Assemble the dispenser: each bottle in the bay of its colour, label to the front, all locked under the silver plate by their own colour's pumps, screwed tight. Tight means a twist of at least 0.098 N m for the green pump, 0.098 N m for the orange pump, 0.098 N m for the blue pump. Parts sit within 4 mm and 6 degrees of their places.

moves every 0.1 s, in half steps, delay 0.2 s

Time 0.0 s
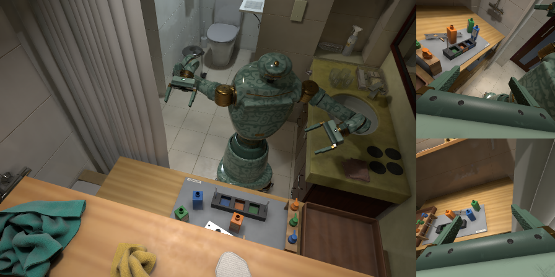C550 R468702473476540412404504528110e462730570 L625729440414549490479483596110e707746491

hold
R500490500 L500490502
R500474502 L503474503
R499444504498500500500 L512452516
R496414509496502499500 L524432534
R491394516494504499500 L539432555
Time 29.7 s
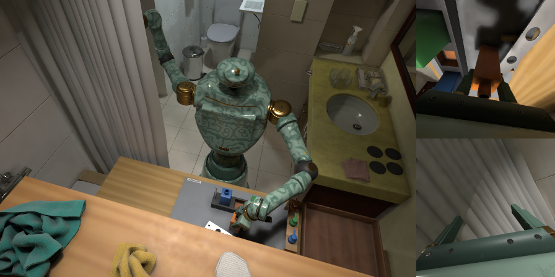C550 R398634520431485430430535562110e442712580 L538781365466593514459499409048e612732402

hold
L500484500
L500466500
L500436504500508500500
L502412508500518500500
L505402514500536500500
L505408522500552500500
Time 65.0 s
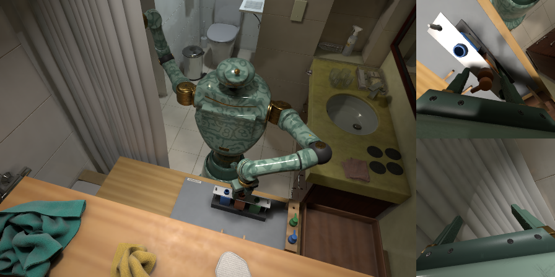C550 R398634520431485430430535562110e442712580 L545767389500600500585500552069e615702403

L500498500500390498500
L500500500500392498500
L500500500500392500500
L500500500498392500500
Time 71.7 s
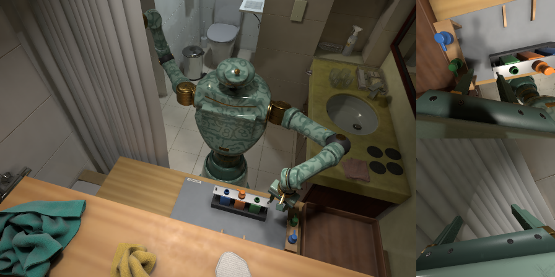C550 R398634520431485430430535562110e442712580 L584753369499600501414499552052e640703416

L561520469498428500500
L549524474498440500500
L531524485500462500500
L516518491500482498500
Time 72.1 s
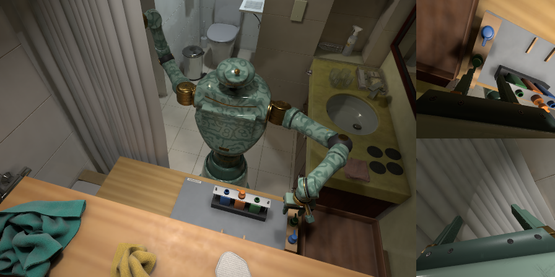C550 R398634520431485430430535562110e442712580 L597757362499600500400499499052e643706418

L504512498
L502506498500498500500
hold
hold
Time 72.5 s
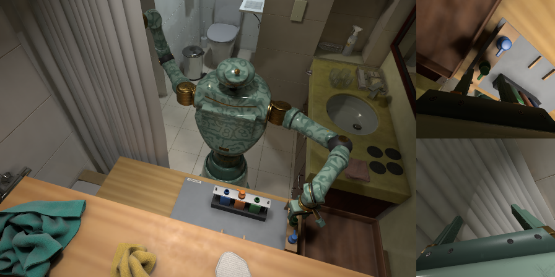C550 R398634520431485430430535562110e442712580 L600760360500600500401500486052e644708418

hold
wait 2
L500508502498500498500
L500520504498498498500
L502538504
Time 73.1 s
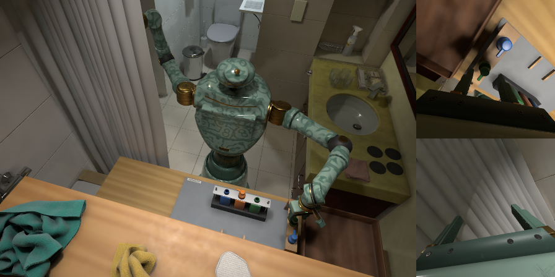C550 R398634520431485430430535562110e442712580 L601761360500600500401500486052e644708418

L502550502500498500500
L500550500
L500538500
L500524500
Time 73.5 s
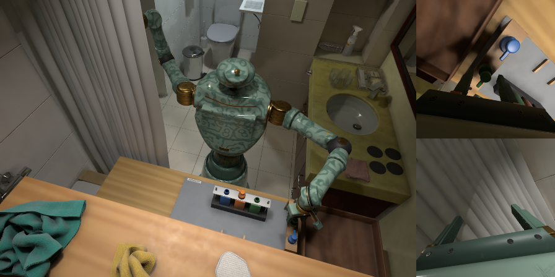C550 R398634520431485430430535562110e442712580 L601770360501600500401501484052e644712418

L500516502
L500510500
hold
hold
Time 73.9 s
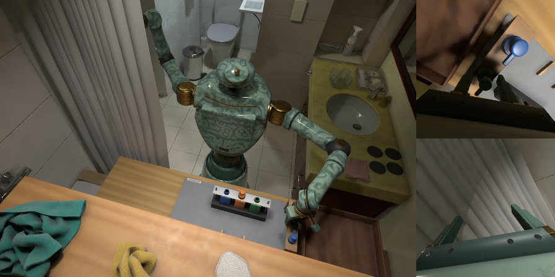C550 R398634520431485430430535562110e442712580 L601774360501600500401501484052e644713418

hold
L500500502500500500475
hold
L500500500
hold
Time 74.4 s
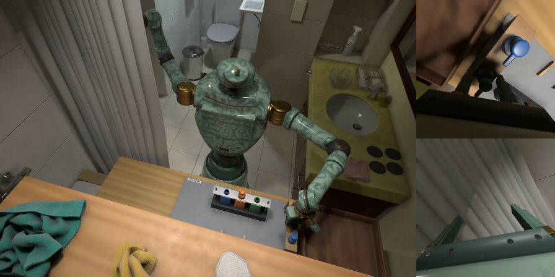C550 R398634520431485430430535562110e442712580 L601775361501600500401501484032e644714418

hold
hold
L500484500
L500464500
L500430500
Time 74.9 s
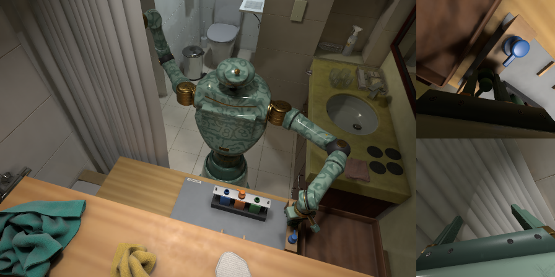C550 R398634520431485430430535562110e442712580 L601774360501600500401501484032e644713418

L500402502
L498384502e494446502
L492382506500494500500
L469394521500476500500
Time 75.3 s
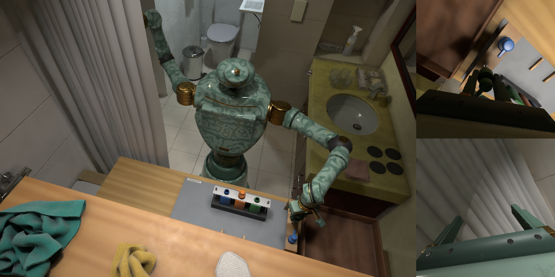C550 R398634520431485430430535562110e442712580 L601755361500600499401500484032e644706418

L442418539500458498500
L418448552502442498500
L407472560502432500500
L403492563502430502500
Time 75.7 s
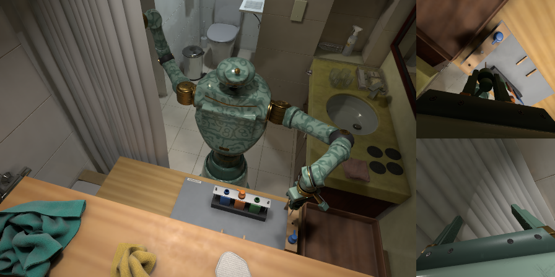C550 R398634520431485430430535562110e442712580 L590738367501600499409501459032e640698417

L403500563500430502500
L411508558500436502500
L424512550500444502500
L449514532502462502500
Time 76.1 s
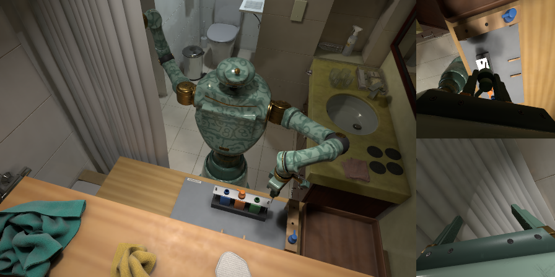C550 R397634520431485430430535562110e442712580 L569737381501600499443500418032e633699411

L473516517502480502500
L488512509500492500500
L494508504500496500500
L496502502
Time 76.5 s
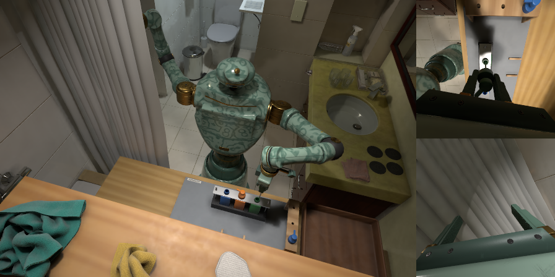C550 R398634520431485430430535562110e442712580 L563740384501600499455500410032e629702409

hold
hold
hold
L500510500500498500500
L500524500500494500500
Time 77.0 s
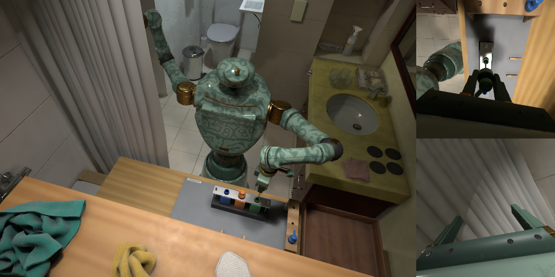C550 R398634520431485430430535562110e442712580 L563740384501600500456500410032e628702408

L498548500500482502500
L498564498500468502500
L500574498500454500500
L500572500500446500500
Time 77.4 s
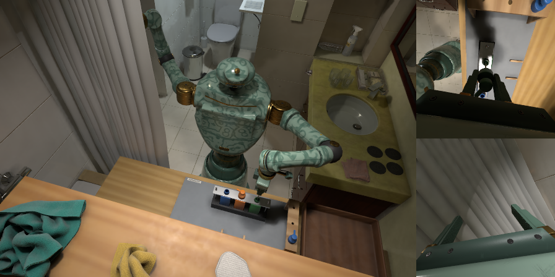C550 R398634520431485430430535562110e442712580 L562749384500600500467500405032e629708408

L500562502500450500500
L500548500500460500500
L500534500500476500500
L500526500
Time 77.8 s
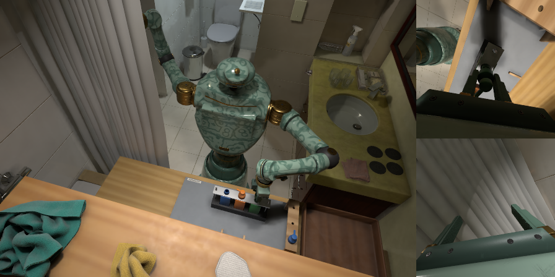C550 R398634520431485430430535562110e442712580 L562762384500600500501500400032e630717408

L500520500
L500518500498504500500
L500510502498518500500
L500504502500540500500
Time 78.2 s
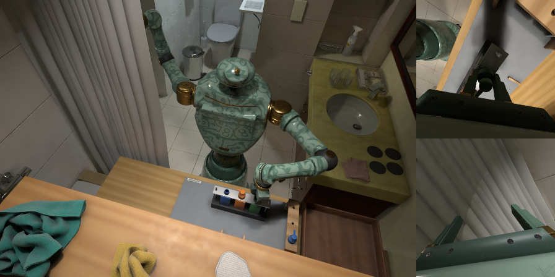C550 R398634520431485430430535562110e442712580 L562767384500600500505500400032e630719408

L500504500500568500500
L500504500500592500500
L500504502500604500500
L500504502500610502500
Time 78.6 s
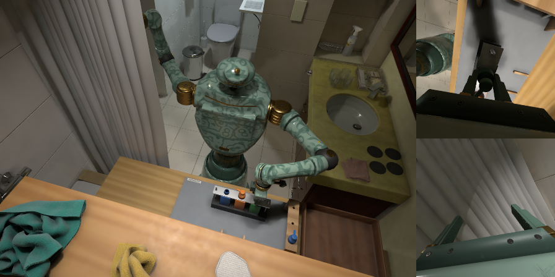C550 R398634521431485430430535562110e442712580 L562767384500600500462500407032e630717408

L502504502500612502500
L502504502500612500500
L500504502500612500500
L502504500500612500500e502478502
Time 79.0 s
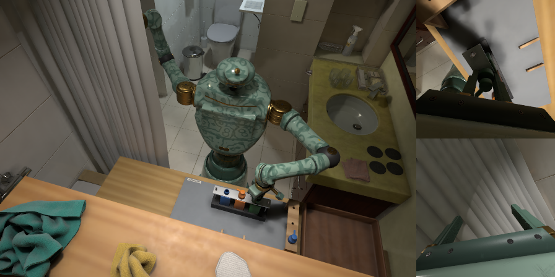C550 R397634521431485430430535562110e442712580 L562767384500600499408500461032e631714408

L502504500500612502500
L502504500500612500500
L502504500500612500500
L502504500502612500500
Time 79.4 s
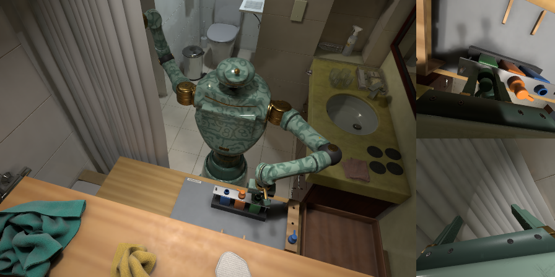C550 R397634521431485430430535562110e442712580 L563767384500600499407500538032e631710408

L502504500500612500500
L502504500500612500500
L500504500500612500500
L500504500502612500500
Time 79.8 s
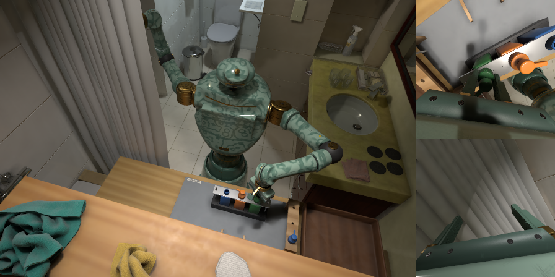C550 R397634521431485430430535562110e442712580 L563767384500600499462500592032e631707409

L500504500502614500500
L502504500500612500500
L502504500500612500500
L500504500500612500500
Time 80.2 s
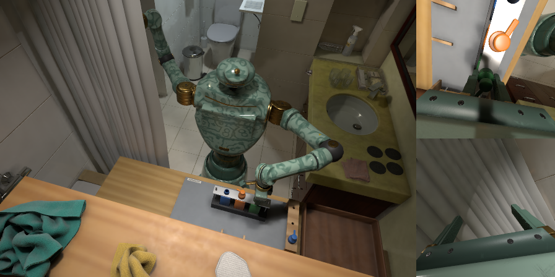C550 R397634521431485430430535562110e442712580 L563767384500600500539500592032e630704409

L500504500500612500500
L500504500500612500500
L500504500500612500500
L500502500500610498500e494480500
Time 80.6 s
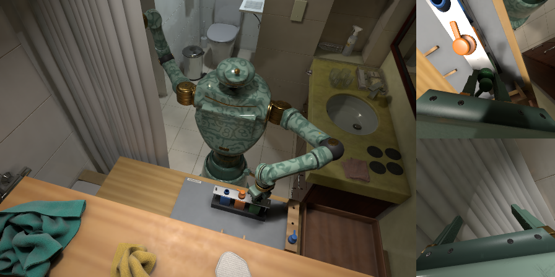C550 R398634521431485430430535562110e442712580 L562767384500600500593500537032e630702409

L500502500500604498500
L500502500500596500500
L500502502500574500500
L502502502500552500537
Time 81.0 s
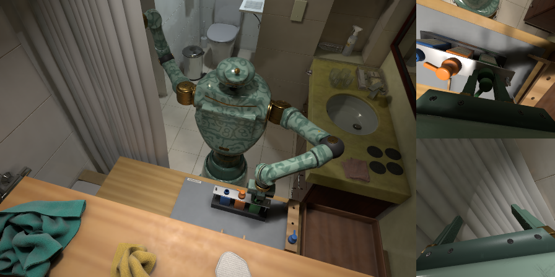C550 R397634521431485430430535562110e442712580 L562767384500600500594500465032e629699409

L500502500500528500500
L500500500500512500500
hold
hold
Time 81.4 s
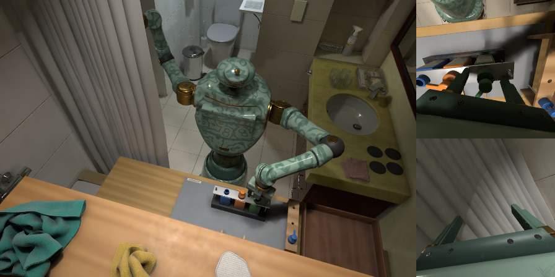C550 R398634520431485430430535562110e442712580 L562768384500600500582500443069e628698409

hold
L500484500
L500468500500496500500
L500452500500482500500
L500448502500462500500
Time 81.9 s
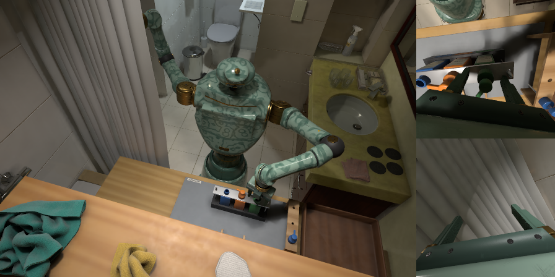C550 R398634520431485430430535562110e442712580 L562766384500600500582500443069e629697410

L500454502500432500500
L500468500500410500500
L500482500500396500500
L500494500500392500500
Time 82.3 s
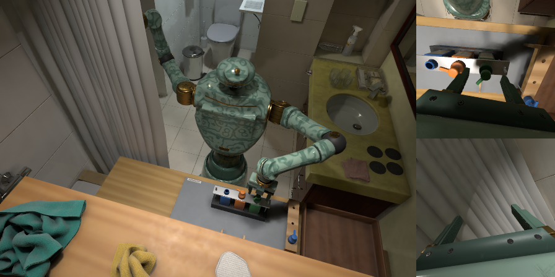C550 R398634521431485430430535562110e442712580 L562756384500600500597500475069e629694411

L500500500500392500500
L500500500500392500500
L502500500500392500500
L500500500500392500500
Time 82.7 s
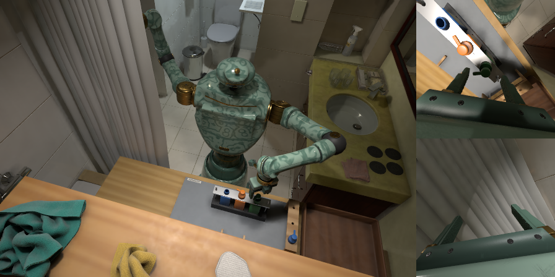C550 R398634520431485430430535562110e442712580 L562755384500600499587500549069e629696410

L500500500500392500500e502504500
L500500502500392500500
L500498502500392500500
L500498500500390500500
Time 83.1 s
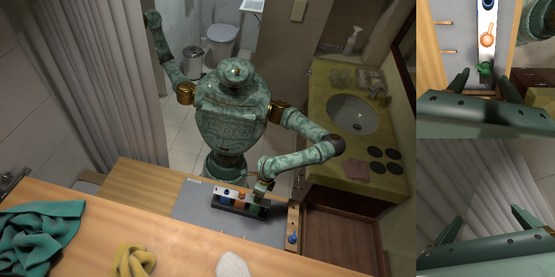C550 R398634520431485430430535562110e442712580 L562755384500600500527500596069e630697410

L500500500500390500500
L500502500500392500500
L500512500500396500500
L500522500500406500500
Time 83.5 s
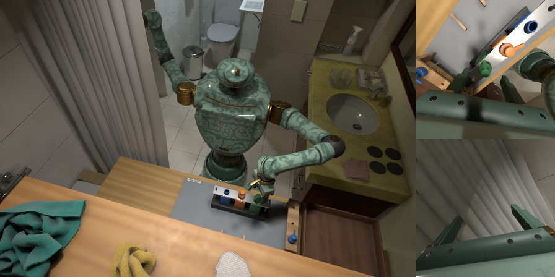C550 R398634520431485430430535562110e442712580 L562755384500600500452500587069e630700409

L500538502500428500500
L500546502498452500500
L502542502500476500500
L500530500500492500460
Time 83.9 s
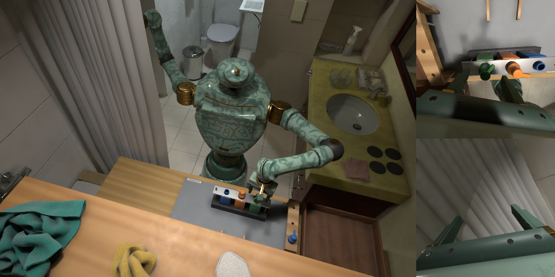C550 R398634520431485430430535562110e442712580 L562762384500600500409500542069e630705409

L500516500500500500460
L500506500500502500460
L500500500500500500488
L500500500500502500500
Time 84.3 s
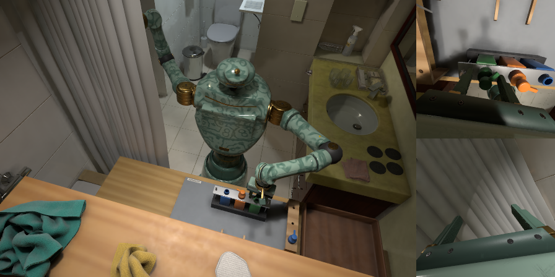C550 R398634520431485430430535562110e442712580 L562766384500600500408500539033e630708408

L500500500500518500500
L500500500500538500500
L500500500500566500500
L500500500500590500500
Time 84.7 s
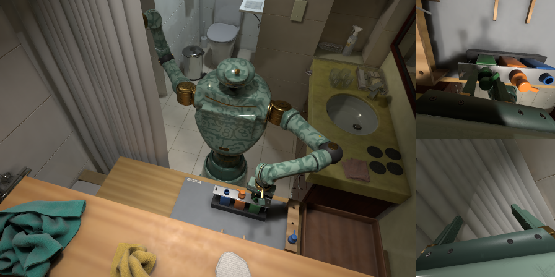C550 R398634520431485430430535562110e442712580 L562766384500600500414500550033e630707408

L500500500500604500500
L500502500500608500500
L500502500500608500500
L500502500500608500500
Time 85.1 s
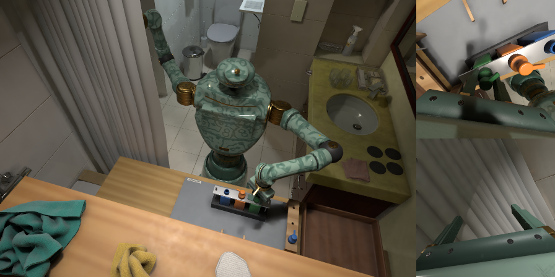C550 R398634521431485430430535562110e442712580 L562766384500600500457500590033e630705408

L502502500500608500500
L502502500500608500500e498484502
L500502500500608500500
L500502500500608500500
